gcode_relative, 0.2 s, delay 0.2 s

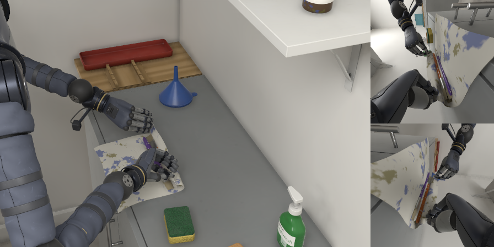R 455 -99 54, 85 2 -53, 8 98 16, 0, tips 15 41 124, 22 50 126, 2 46 126, -12 47 122, -28 49 110. L 455 117 53, 85 -1 -53, -8 98 -15, 0, tips 13 -40 124, 21 -49 125, 2 -49 126, -13 -47 122, -28 -49 109. Base. Camera 92 -1164 1067, 29 75 -60, 94 -35 1

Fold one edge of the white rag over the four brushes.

T1 G91 G1 X-2.8 Y0.2 Z-3.2
T2 G91 G1 X-4.6 Y-0.4 Z-2.5
